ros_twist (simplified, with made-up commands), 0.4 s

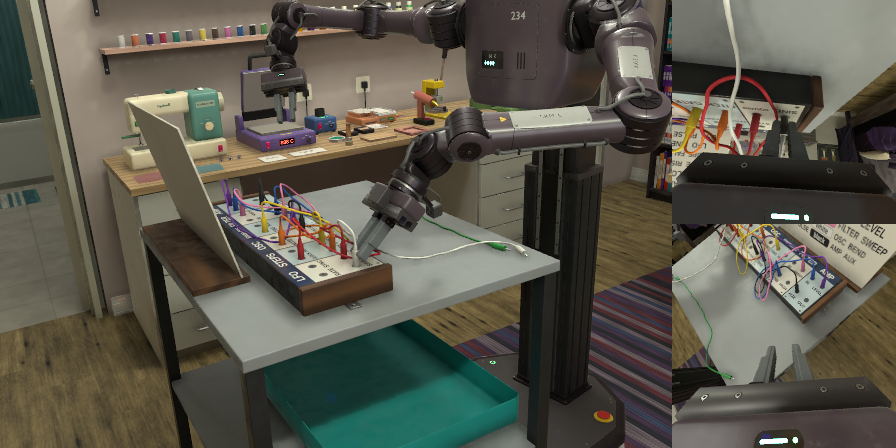R 447 -429 209, 33 46 -83, 70 -70 -11, 22. L 675 129 70, 70 -12 -70, 16 99 -1, 10. Base. Camera 1323 942 491, -56 -76 -33, -79 61 -6

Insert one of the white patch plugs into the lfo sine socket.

right_twist: {linear: {x: 0.006, y: 0.000, z: -0.002}, angular: {x: 0.00, y: 0.00, z: 0.00}}
right_gripper: {position: 0.022}
left_twist: {linear: {x: 0.008, y: -0.001, z: 0.041}, angular: {x: 0.00, y: 0.00, z: 0.00}}
left_gripper: {position: 0.000}
cmd_vel: {linear: {x: 0.000, y: 0.000}, angular: {z: 0.000}}
